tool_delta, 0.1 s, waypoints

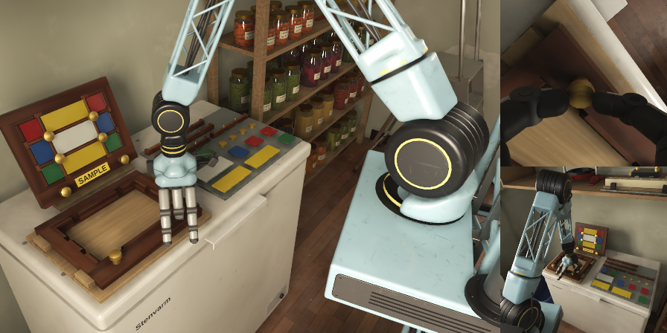R -154 730 819, 0 100 -1, 18 -1 -98, 20, tips 0 -25 158, 30 117 164, 0 18 160, -30 118 163. Base. Camera 1649, 2 58 81, 100 -4 0

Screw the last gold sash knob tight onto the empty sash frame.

R501501501501500560485t500505498i500499500m500494498r500494504 B499500500
